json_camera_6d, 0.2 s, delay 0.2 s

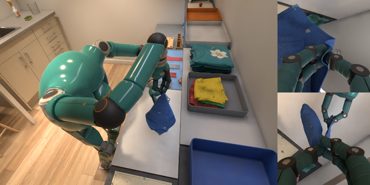R 109 -14 717, 18 70 69, 74 -56 37, 0, tips 0 -7 144, 12 2 147, -12 3 146. L 145 87 860, 38 83 -39, 92 -33 21, 0, tips 0 7 146, 12 -3 147, -12 -1 147. Base. Camera 877, -7 -70 -71
{"right": {"position": [0.109, -0.014, 0.717], "rotation": [-0.643, -0.449, 0.620, 0.744, -0.557, 0.368], "gripper": 0.000, "thumb": [0.000, -0.007, 0.144], "index": [0.012, 0.002, 0.147], "middle": [-0.012, 0.003, 0.146]}, "left": {"position": [0.145, 0.087, 0.860], "rotation": [-0.046, 0.444, 0.895, 0.922, -0.326, 0.209], "gripper": 0.000, "thumb": [0.000, 0.007, 0.146], "index": [0.012, -0.003, 0.147], "middle": [-0.012, -0.001, 0.147]}, "base": [0.000, 0.000, 0.000]}

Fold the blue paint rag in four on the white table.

{"right": {"position": [0.100, -0.009, 0.715], "rotation": [-0.786, -0.318, 0.530, 0.592, -0.633, 0.499], "gripper": 0.001, "thumb": [0.000, 0.020, 0.127], "index": [0.012, -0.022, 0.132], "middle": [-0.012, -0.019, 0.133]}, "left": {"position": [0.139, 0.074, 0.866], "rotation": [-0.034, 0.351, 0.936, 0.931, -0.329, 0.158], "gripper": 0.000, "thumb": [0.000, -0.023, 0.125], "index": [0.012, 0.021, 0.132], "middle": [-0.012, 0.023, 0.132]}, "base": [0.000, 0.000, 0.000]}
